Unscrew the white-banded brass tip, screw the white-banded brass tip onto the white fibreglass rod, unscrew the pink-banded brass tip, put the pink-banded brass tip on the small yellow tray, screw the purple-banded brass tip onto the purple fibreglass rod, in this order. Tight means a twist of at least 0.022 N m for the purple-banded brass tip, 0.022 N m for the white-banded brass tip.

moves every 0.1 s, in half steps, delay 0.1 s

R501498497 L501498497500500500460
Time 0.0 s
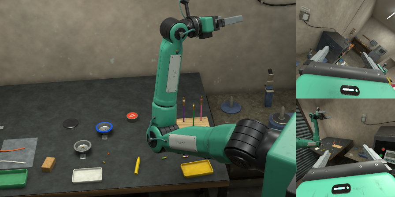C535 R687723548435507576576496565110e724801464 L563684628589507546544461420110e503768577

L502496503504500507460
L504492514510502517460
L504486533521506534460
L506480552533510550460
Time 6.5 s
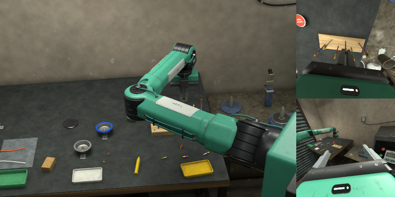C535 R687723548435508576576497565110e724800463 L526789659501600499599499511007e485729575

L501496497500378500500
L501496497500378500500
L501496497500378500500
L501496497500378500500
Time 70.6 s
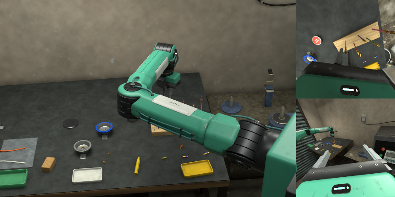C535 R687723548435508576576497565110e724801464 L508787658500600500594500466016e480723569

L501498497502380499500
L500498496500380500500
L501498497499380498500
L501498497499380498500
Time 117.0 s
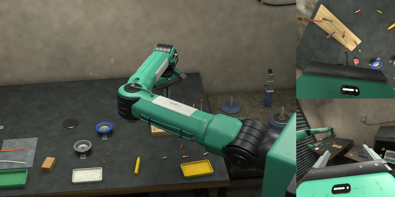C535 R687723548435508576576497565110e725801464 L507789658501600500411500455006e480724569

L500498496500572500500
L500498496498528501500
L500498496500506500500
hold
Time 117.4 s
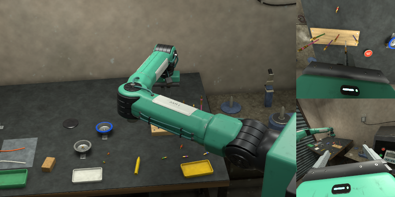C535 R687723548435507576576497565110e725801464 L508789658501600500400501507006e480723569

hold
L500498496500450500510
L500498496500402500500
L501498497500380500500
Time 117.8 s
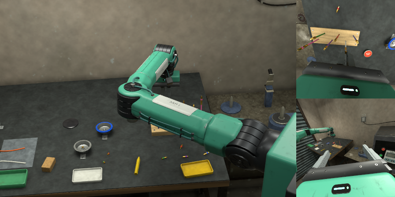C535 R687723548435508576576497565110e725801464 L507789658501600500401501484016e480723568

L502496496499380498500
L502496496499380498500
L500496496500378500500
L500498496500378500500
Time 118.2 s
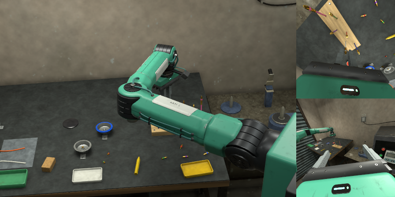C535 R687723548435508576576497565110e725801464 L508789658501600500439500421016e480723569

L500496496500378500500
L501496497500378500500
L501496497502378499500
L501498497502380499500
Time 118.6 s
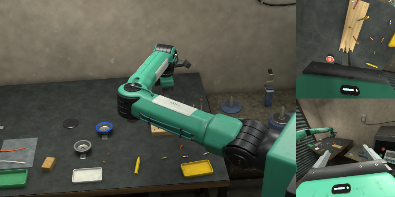C535 R687723548435507576576497565110e725801464 L508789658500600500523500403016e480724569

L500498496500380500500
L501498497500380500500
L501496497500378500500
L501496497500378500500
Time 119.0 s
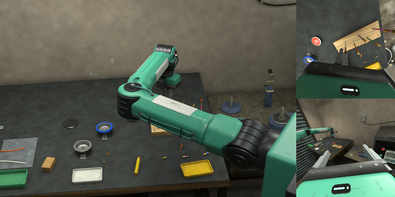C535 R687723548435508576576497565110e725801464 L508789658500600500589500454016e480723569

L500498496500378500500
L500498496502380499500
L500496496502380499500
L501496497499378498500
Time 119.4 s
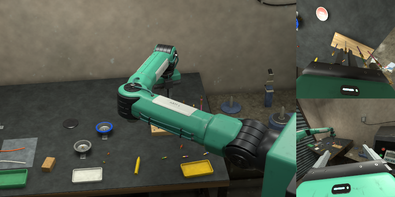C535 R687723548435508576576497565110e725801464 L508789658501600500592499540016e480723568

L501498497499378498500
L501498497500378500500
L500496496500380500500
L500496496500380500500
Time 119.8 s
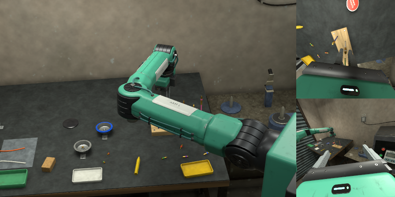C535 R687723548435508576576497565110e725801464 L507789658501600500528500596016e480723569

L500498496500378500500
L501498497499378498500
L501498497499388498484
L501496497500428500500
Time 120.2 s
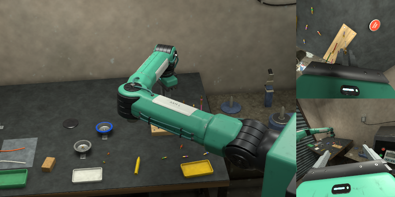C535 R687723548435508576576497565110e725801464 L507789658501600500444500583016e480723569

L500496496500472500500
hold
L500496496500508500500
L500496496501550502500
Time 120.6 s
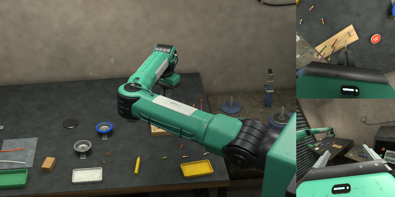C535 R687723548435508576576497565110e725801464 L508789658501600500421501561007e480723569

L500496496501594502500
L500496496500618500500
L500496496500622500500
L500496496501622502500
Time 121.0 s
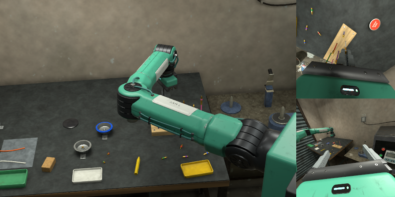C535 R687723548435508576576497565110e725801464 L508789658501600500466500594007e480723569

L500496496501622502500
L500496496501624502500
L500496496501624502500
L501496497500622500500
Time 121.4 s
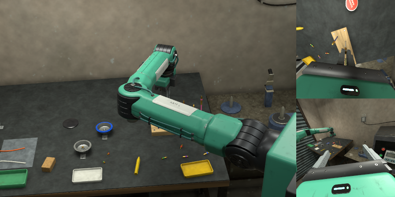C535 R687723548435508576576497565110e725801464 L508789658501600500551500586007e480723569

L501496497500622500500
L501496497502624499500
L501496497503624501500
L500496496501622502500
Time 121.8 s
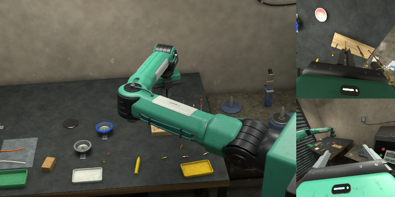C535 R687723548435508576576497565110e725801464 L508789658501600500599499515007e480723569

L500496496501622502500
L501496497500622500500
L501496497500624500500
L501496497500624500500
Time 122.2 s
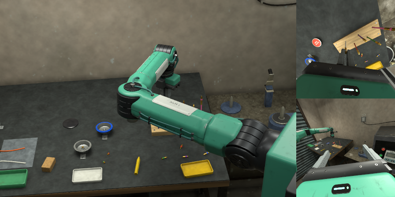C535 R687723548435508576576497565110e725801463 L507789658501600500574499433007e480723569

L501496497503624501500
L500496496503622501500
L500496496501622502500
L500496496498624501500
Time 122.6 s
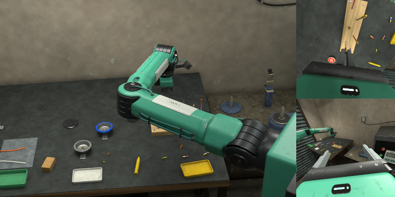C535 R687723548435508576576497565110e725801463 L508789658501600501495501400007e479722568

L501496497498624501500
L500498496500624500500
L501498497503620501500
L500498496501596502500
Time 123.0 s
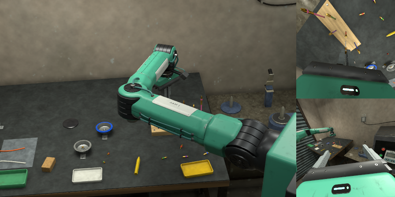C535 R687723548435508576576497565110e725801464 L507789658501600500419501441006e480724569

L500498496500570500500
L500498496500550500500
L501498497500536500500
L501498497500524500500
